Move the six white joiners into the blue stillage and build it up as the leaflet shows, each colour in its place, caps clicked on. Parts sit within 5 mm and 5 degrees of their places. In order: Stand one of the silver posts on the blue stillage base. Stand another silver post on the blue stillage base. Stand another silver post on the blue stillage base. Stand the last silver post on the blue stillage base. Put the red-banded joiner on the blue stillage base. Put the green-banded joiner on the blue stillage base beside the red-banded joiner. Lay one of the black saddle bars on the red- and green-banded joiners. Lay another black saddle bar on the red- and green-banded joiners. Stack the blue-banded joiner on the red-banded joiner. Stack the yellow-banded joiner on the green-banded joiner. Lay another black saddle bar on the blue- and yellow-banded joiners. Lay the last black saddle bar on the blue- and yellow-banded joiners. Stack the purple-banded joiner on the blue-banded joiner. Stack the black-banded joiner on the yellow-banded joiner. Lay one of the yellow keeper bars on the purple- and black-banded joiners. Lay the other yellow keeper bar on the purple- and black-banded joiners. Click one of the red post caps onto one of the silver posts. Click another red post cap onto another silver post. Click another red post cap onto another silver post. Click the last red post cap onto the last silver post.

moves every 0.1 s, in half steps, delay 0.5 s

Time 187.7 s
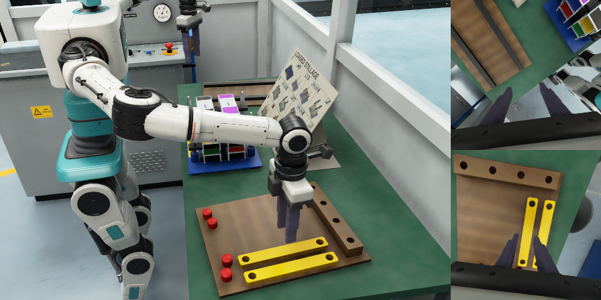C533 R532663406500600500524500403037e459581404 L467629621500600500461500408068e405573661

R497528497
R497536497
R497536497
R499530499
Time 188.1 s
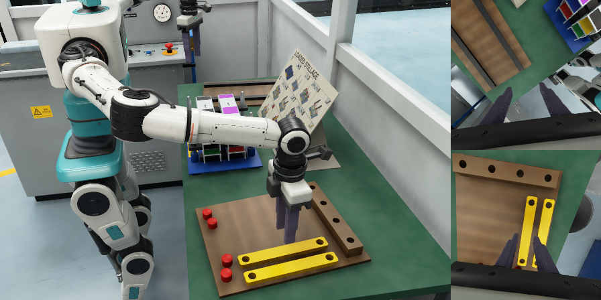C533 R532663406500600500524500403037e458581404 L467629621500600500461500408068e406573661

R500528500
R500528500
R500528500
R500522500
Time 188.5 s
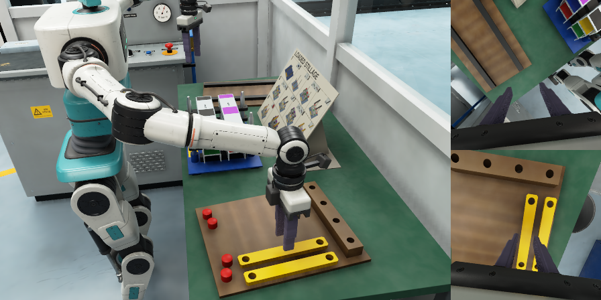C533 R531669405500600500524500403037e459582404 L467629621500600500461500408068e406573661

R500514500
hold
R500502500
R500500500500500500463
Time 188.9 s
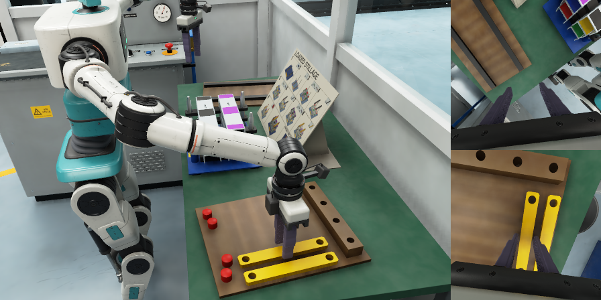C533 R531675405500600500524500403037e460584405 L467629621500600500461500408068e406573661

R500500500
hold
hold
hold
hold
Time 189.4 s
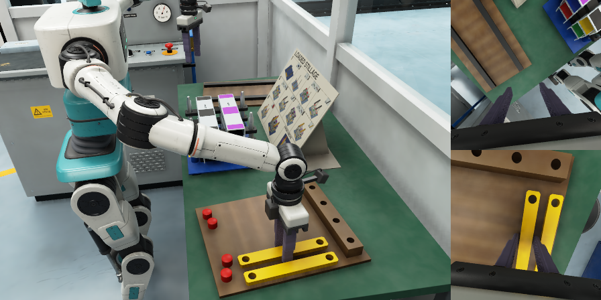C533 R531678405500600500524500403037e460586406 L467629621500600500461500408068e406573661

R500498500
R500488500
R500472500
R500452500
R500444500
R500462500
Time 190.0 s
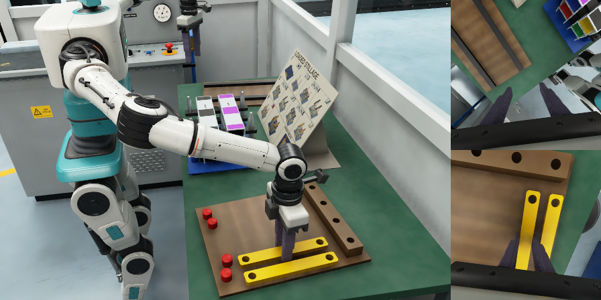C533 R531678405500600500524500403029e460586406 L467629621500600500461500408068e406573661

hold
hold
hold
R496494517
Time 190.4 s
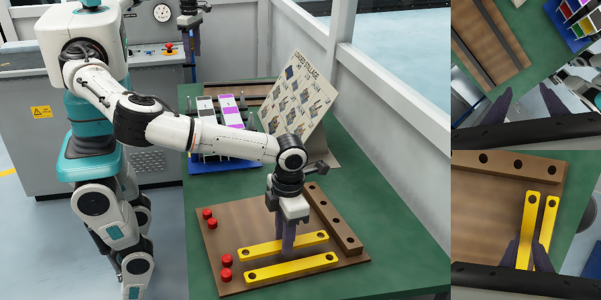C533 R531671405500600500524500403029e459584405 L467629621500600500461500408068e406573661

R491486535500502500500
R486478553
R481474568
R477468579500502500500
R475466589
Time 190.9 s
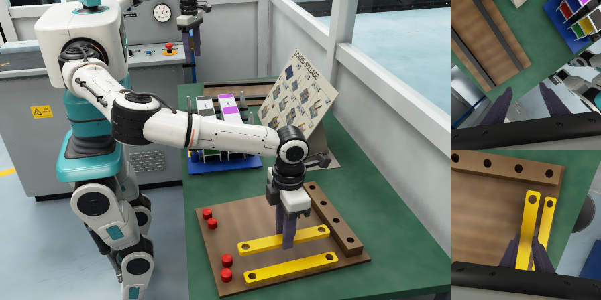C533 R531668405500600500524500403029e458582404 L467629621500600500461500408068e406573661

R473464593501502501500e504484504
R473466593501502501500e509482508
R473466593501502501500
R473466593501502501500
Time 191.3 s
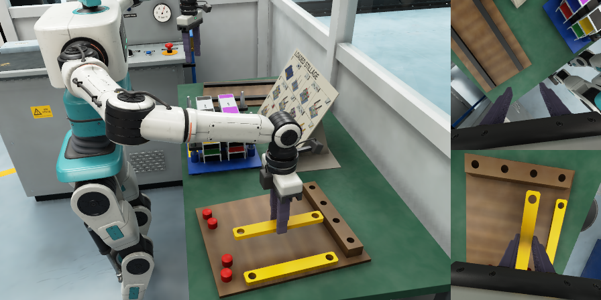C533 R528663416500600500523500403029e456581402 L467629621500600500461500408068e406573661

R473464593501502501500
R473464593501502501500
R475464592501502501500
R475464592501502501500
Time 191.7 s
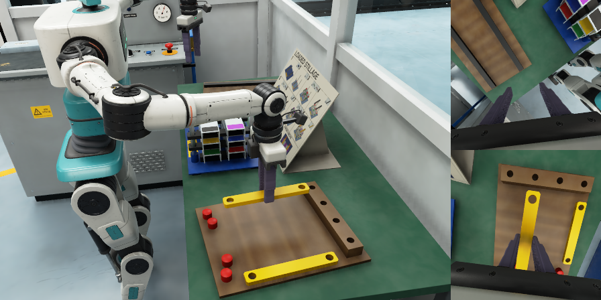C533 R523656436501600500521499402029e456578402 L467629621500600500461500408068e406573661

R473466593501502501500e538478536
R473466593500502500500e539476540
R475464592500502500500e541474549
R475464592
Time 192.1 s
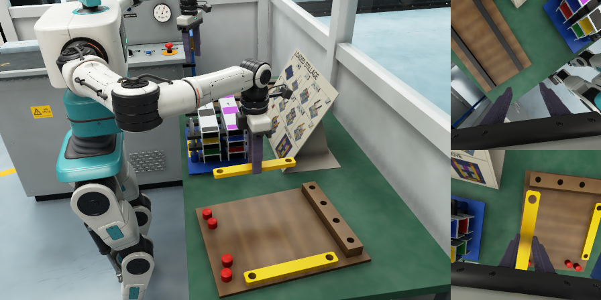C533 R517648456500600500520500402029e461576406 L467629621500600500461500408068e406573661

R473466593501502501500
R473468593
R472476595501502499500
R472486598501504499500
